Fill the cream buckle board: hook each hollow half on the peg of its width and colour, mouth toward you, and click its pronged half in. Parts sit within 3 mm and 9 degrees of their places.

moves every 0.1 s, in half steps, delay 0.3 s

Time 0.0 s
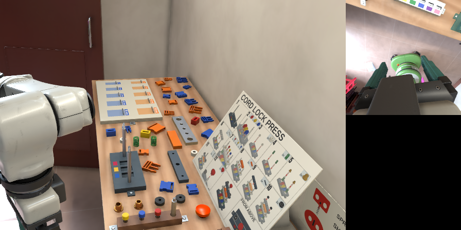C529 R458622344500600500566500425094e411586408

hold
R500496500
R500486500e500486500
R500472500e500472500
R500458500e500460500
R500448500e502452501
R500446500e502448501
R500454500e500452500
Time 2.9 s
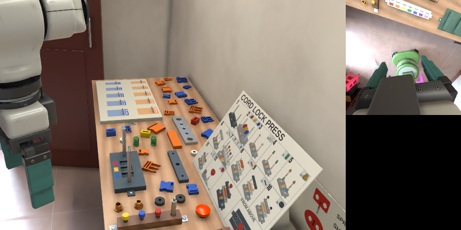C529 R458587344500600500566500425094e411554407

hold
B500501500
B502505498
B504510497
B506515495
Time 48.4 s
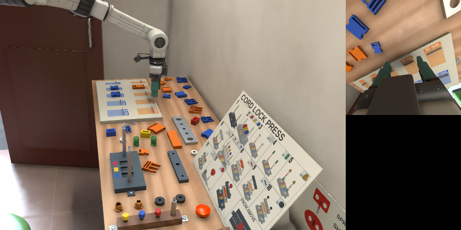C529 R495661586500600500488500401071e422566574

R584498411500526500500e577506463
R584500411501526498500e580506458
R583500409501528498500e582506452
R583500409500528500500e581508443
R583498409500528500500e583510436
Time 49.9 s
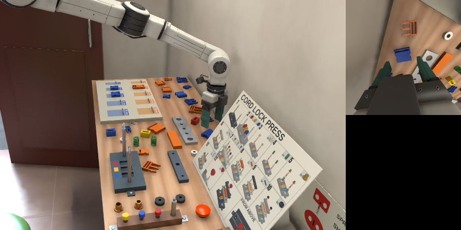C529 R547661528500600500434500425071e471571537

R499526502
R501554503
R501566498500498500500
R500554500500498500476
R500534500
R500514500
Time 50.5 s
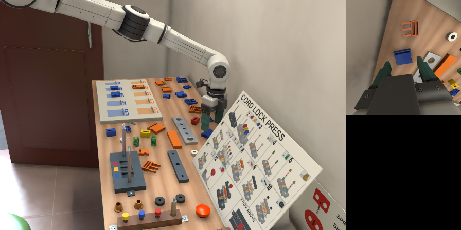C529 R547669528500600500434500425071e472577531

hold
hold
hold
hold
R499498502500500500494
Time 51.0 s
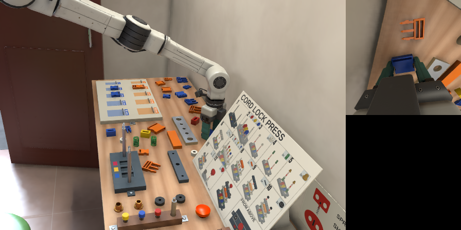C529 R547675528500600500434500425053e473580527

hold
R500500500
hold
hold
R500472500
R497444501500498500500
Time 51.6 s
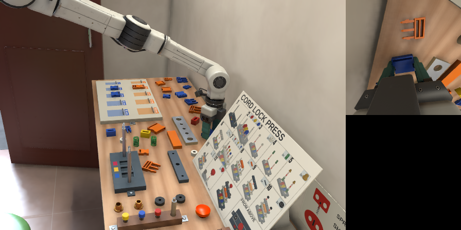C529 R547675528500600500434500425053e473580527

R488428505500496500500e481448567
R470432507500492500500e472446577
R436450518500482500500
R403474528497472501500
R382490534497464501500
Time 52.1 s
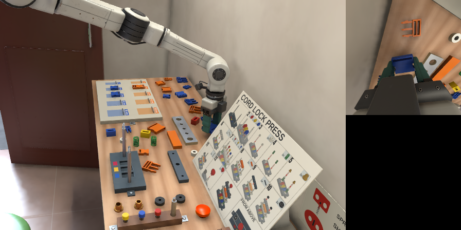C529 R546664529500600501436501423053e469570540

R375496536499462502500e399482588
R373500538499462502500e398478577
R372500540497462501500e395480568
R373500538497460501500e392482558
R373500538499460502500
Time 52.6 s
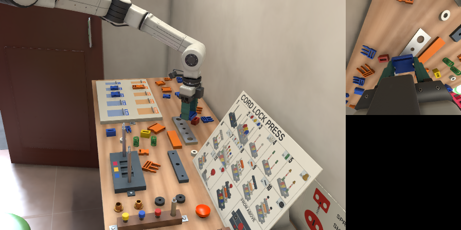C529 R522659536501600500457501410053e451566561

R373500538499462502500
R373500538500462500500
R373500538500462500500e377484524
R377502537499462502500e382482515
R389512534499466502500e394494504
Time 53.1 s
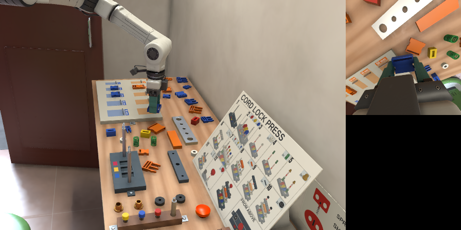C529 R485659548500600500494500400053e415561577

R408524528500472500500e413506496
R443536516500484500500e449512495
R472538508500492500500
R491526503
R497512501
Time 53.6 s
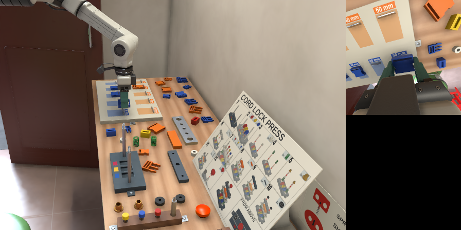C529 R457662556500600500524500403053e390560579

hold
hold
hold
hold
hold
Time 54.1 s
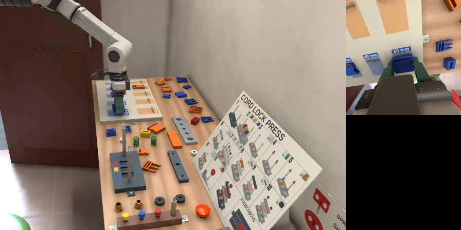C529 R455667557500600500525500403053e389562578

R500500500
R500502500
R500506500
R500508500
R500510500
R500510500
R501510498
R501508498
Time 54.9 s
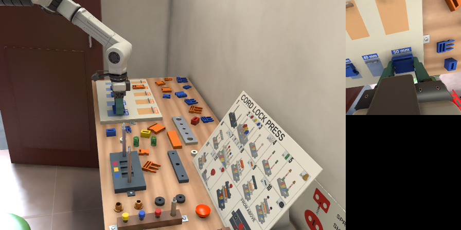C529 R455669557500600500525500403053e390563578

R500504500
hold
R500500500
hold
hold
R500498500500500500510
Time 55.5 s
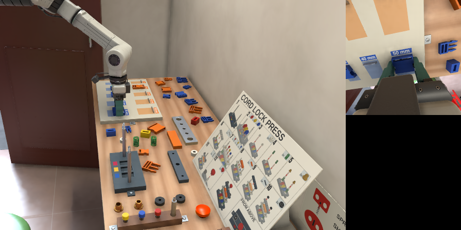C529 R455671557500600500526500403053e390565577

hold
hold
R500500500
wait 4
R500476500500500500481
R501450498500502500500
R506434495500512500500
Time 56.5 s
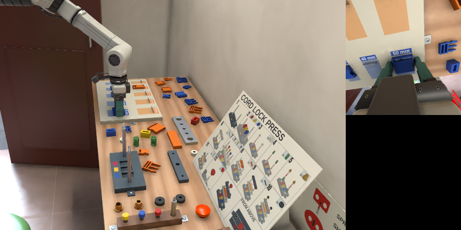C529 R455671557500600500526500403063e390565577

R512434487500524500500e500468506
R522450477499544502500e511488504
R529470469499560502500e534490504
R536486465500570500500e541502502
R537494463500574500500e538516499
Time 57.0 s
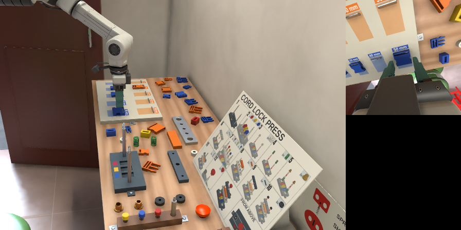C529 R457657555500600500513500401044e390557579

R533498460500574500500e544510499
R532500458500574500500e556494501
R523500455500576500500e554484502
R513500452500574500500
R499508456500568500500
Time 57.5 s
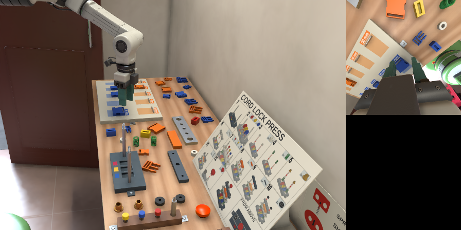C529 R465654545500600500450500413044e402558579

R491520462498560499500
R490548472499544497500
R491570481500528500500
R495568490500514500500
R499548497
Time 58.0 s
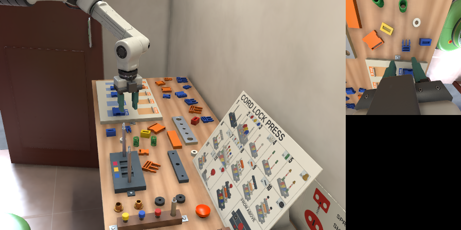C529 R467658534500600500409500458044e411558578

R500526500
R500510500
hold
hold
hold
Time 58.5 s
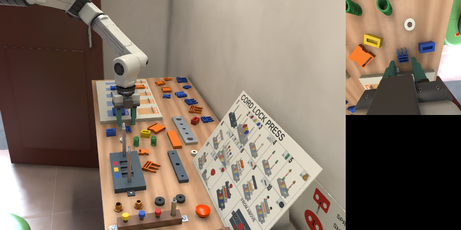C529 R466671533500600500406500466044e413566576

R499514502500502500500e507502498
R499526502500504500478
R499522502
R500510500
hold
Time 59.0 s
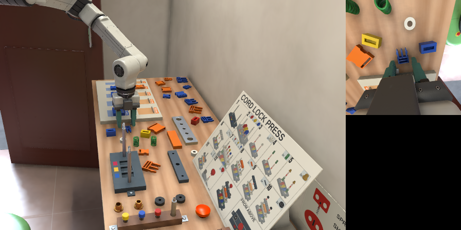C529 R466674533500600500405500468044e414567576

R500500500
hold
hold
hold
hold
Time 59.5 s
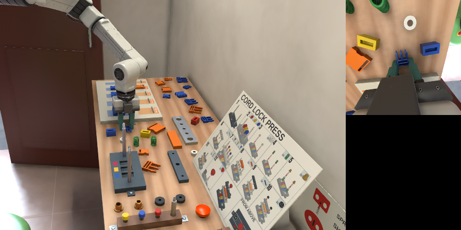C529 R466675533500600500405500468030e414568575

R500472500500500500490
R500442500
R497410501
R496394505500498500500e469440518
R487396523500486500500e429474511
R475414547499474502500e400498506
R459442577500458500500e373516496
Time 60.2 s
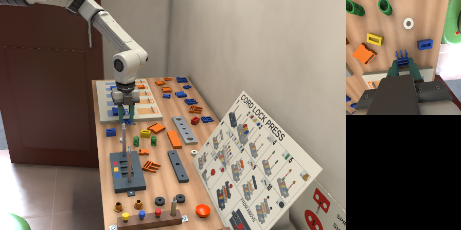C529 R466661533500600500405500468029e410557579

R448468599500444500500e376510488
R440488611500438500500
R439496615500436500500
R439500615500436500500
R439500615500436500500
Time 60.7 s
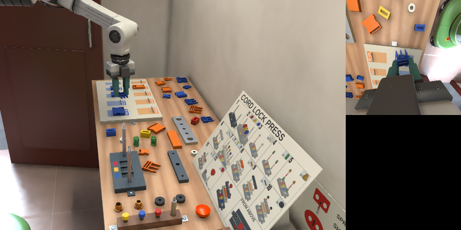C529 R456644551500600500422500437029e381557578

R439500615500436500500e443496480
R439502615500436500500e455498482
R439502615502438501500e467500485
R440506611502438501500e476506488
R447524601502444501500
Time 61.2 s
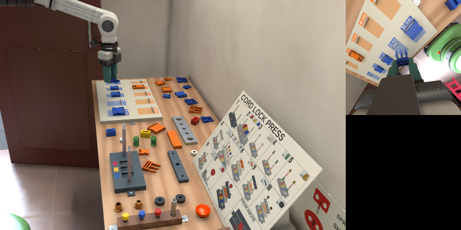C529 R440644582500600499470499405029e362557572

R454546586500452500500
R468574561500466500500
R482590536502480501500
R494582513502492501500e523546495
R499558502e518528497
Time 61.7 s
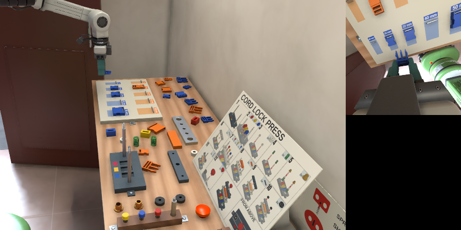C529 R426651608500600499520499402029e360564570

R503532499
hold
hold
hold
R500500500
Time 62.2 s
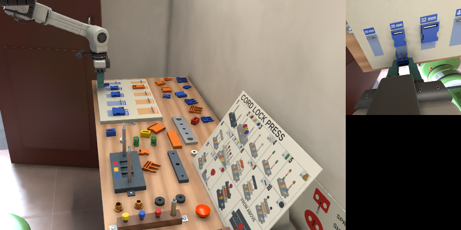C529 R425667611500600500526500403029e364572569

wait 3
R499512497
R501522498
R510520501
R521508507
R527502508
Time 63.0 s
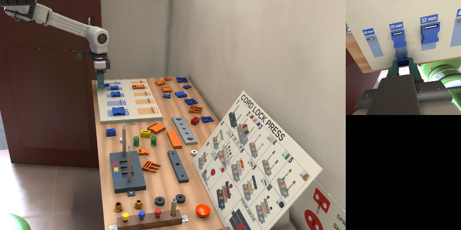C529 R425669611500600500526500403029e365573569

R527500506
R525500506
R519500506
R504500501
R494500498
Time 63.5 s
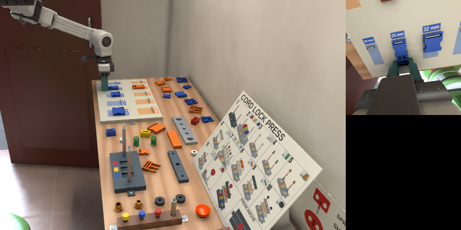C529 R431671613500600500526500403029e371575570

R492500498
R492500498500498500500
hold
hold
R496500499499500502510
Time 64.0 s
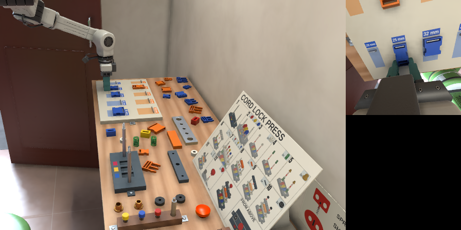C529 R432671613501600500526500403029e371575570

R500500500
hold
hold
hold
hold
hold
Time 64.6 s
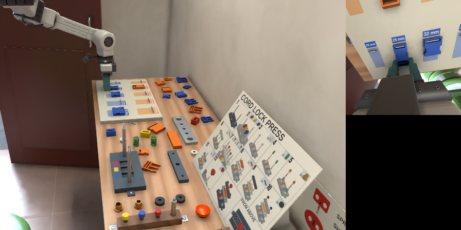C529 R431671613500600500526500403034e371575570

hold
R501476498500500500525
R504454495500498500500e487468508
R514450481500484500500
R531462461500468500500
R551478436500450500500
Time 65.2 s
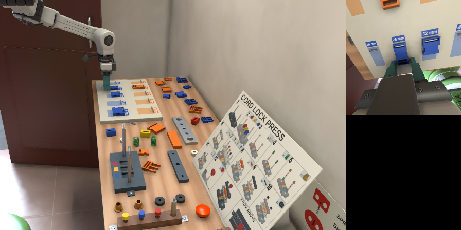C529 R432668613500600500526500404039e371574570

R568492417500434500500
R578500405500426500500e534514506
R580500404500422500500e542516507
R579498403500422500500
R580498404498422499500
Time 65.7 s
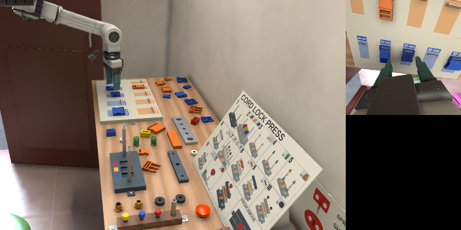C529 R444661598500600500563500422064e371571572

R580500404498422499500
R579500401500422500500e566542491
R579500401500422500500e571542489
R579500403500422500500e574546483
R579500403500422500500e577550476
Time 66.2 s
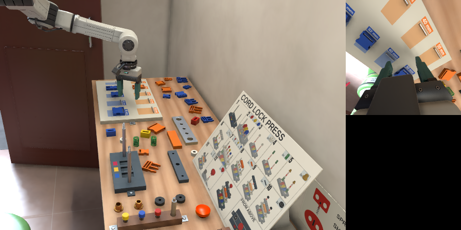C529 R467661569500600500599500489064e387581571

R579498403500422500500e581548469
R575500408500424500500e580546464
R569500415500430500500e575540463
R554500435501448498500
R537500457501466498500
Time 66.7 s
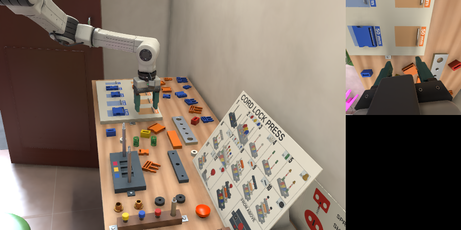C529 R487661544499600500583500556064e408593564

R517500478498482499500
R507498492498492499500
hold
hold
hold
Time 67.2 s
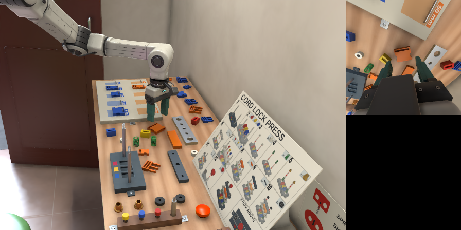C529 R496661533500600500564501577064e417598559

R500528500
R500556500502498501500
R500566500e499520483
R500556500500498500483e500514487
R500534500
R498514499
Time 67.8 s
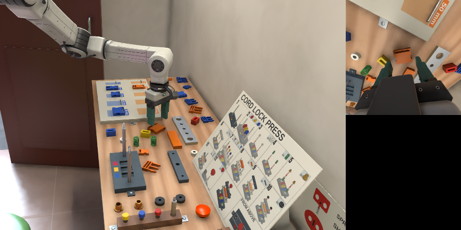C529 R496669533499600500563500578064e417601556

hold
hold
hold
hold
R500498500500500500494
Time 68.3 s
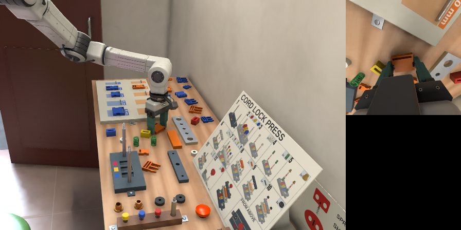C529 R496675533500600500562500578053e417603555

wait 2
R500474500
R499450502501502498500
R497444510500516500500
R493452517500534500500e499464531
R490466526500554500500e496458534
R485480533500568500500e490460532
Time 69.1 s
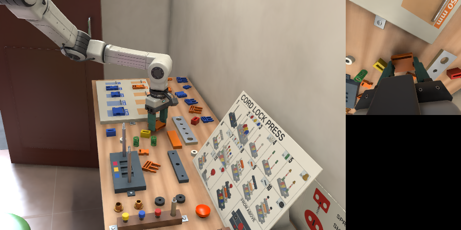C529 R496669534501600500564500577053e416600557

R484490537499576502500e489462528
R484496539499578502500e488464526
R486498538500578500500e488466524
R484500537500578500500e487466523
R484500539500578500500e487468521
